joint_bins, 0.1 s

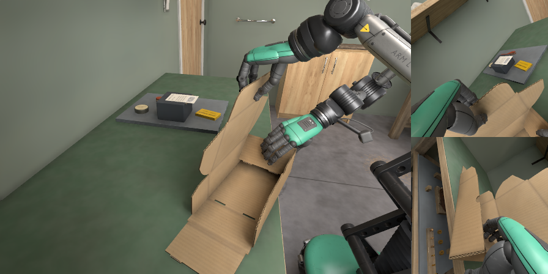R joints 21 26 -50 116 -3 -65 14, 462 -23 46, 37 -18 -91, 75 63 18, 70, tips 15 4 124, 22 89 125, 4 89 125, -13 88 122, -28 92 108. L joints 62 31 -50 105 44 -69 25, 564 20 244, 21 -12 -97, -82 52 -24, 0, tips 16 -38 124, 19 -50 125, 3 -49 124, -12 -48 121, -27 -50 109. Torso joints 283. Base. Camera 620 532 425, 9 -85 -51, -99 -11 2

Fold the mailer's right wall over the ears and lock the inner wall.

128 128 128 128 128 128 128 184 128 128 128 128 128 128 128 128 128 128 128 128 128 128 128 128 128 128 128 128 128 128 0 128 128 128 128 128 128 128 128 128 128 128 128 128 128 128 128 128 128 128
